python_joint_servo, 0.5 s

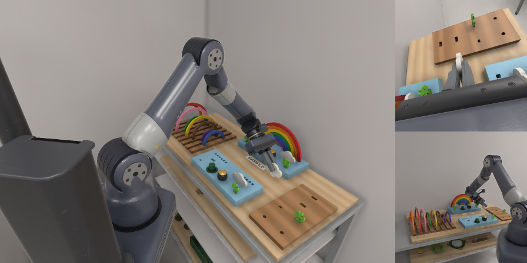R joints 40 54 79 126 -69 130, 319 -432 106, -57 -51 -64, -66 75 0, 8. Torso joints 533. Base. Camera -393 -279 640, 86 15 -49, 17 -99 -1
arm.servo_j([0.690, 0.950, 1.385, 2.198, -1.204, 2.271])
arm.gripper.move(0.008)
torso.move(0.533)
base.move(0.000, 0.000, 0.000)

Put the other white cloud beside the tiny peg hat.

arm.servo_j([0.443, 0.912, 1.473, 2.331, -1.307, 2.426])
arm.gripper.move(0.000)
